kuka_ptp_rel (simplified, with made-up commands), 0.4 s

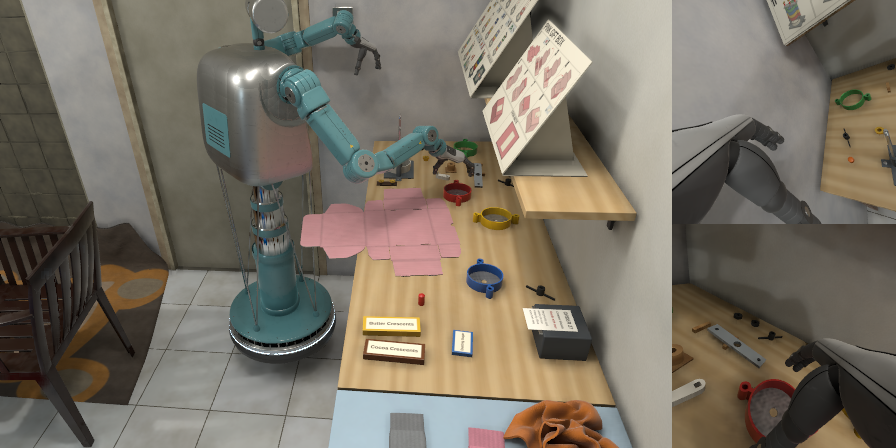R joints 15 38 -1 91 22 -62 56, 531 -457 94, 25 23 -94, 71 -71 1, 96, tips 15 -15 120, 21 107 122, 4 111 122. L joints 91 15 -67 90 51 -98 64, 552 37 371, 0 0 -100, -100 0 0, 96, tips 15 12 123, 21 -106 124, 4 -106 125. Torso joints 371. Base. Camera -853 -1611 988, 50 69 -53, 79 -61 -5

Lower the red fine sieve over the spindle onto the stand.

R: PTP_REL {A1 1.55, A2 0.37, A3 -0.10, A4 -5.28, A5 1.79, A6 3.43, A7 -2.79}
R: SET_thumb({thumb_x -0.1, thumb_y -3.5, thumb_z -0.9})
R: SET_index({index_x 0.3, index_y 4.4, index_z -0.8})
R: SET_middle({middle_x -0.1, middle_y 2.3, middle_z -0.1})
